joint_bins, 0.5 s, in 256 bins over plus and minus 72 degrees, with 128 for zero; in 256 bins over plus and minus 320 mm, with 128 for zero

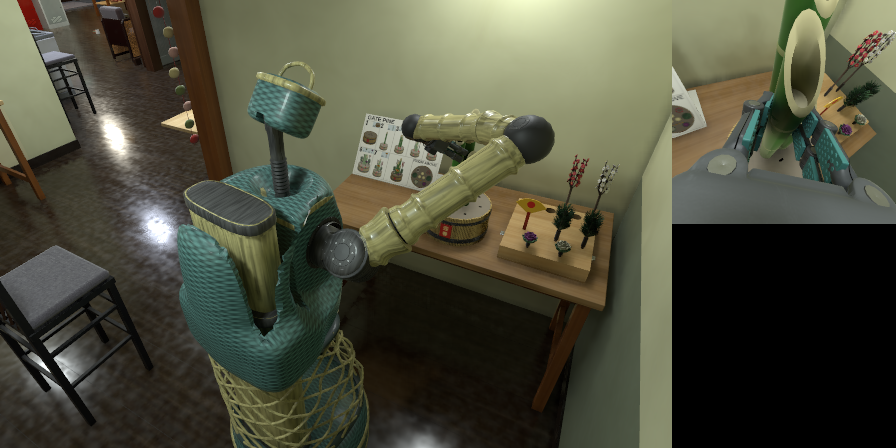R joints 135 37 55 121 65 87 112, 755 -200 283, 69 -44 -57, -54 -84 -1, 36. Torso joints 502. Base. Camera -629 -738 1020, 62 51 -59, 61 -79 -3

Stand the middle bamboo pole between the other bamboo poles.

126 128 127 129 126 127 130 106 128 128 128 128
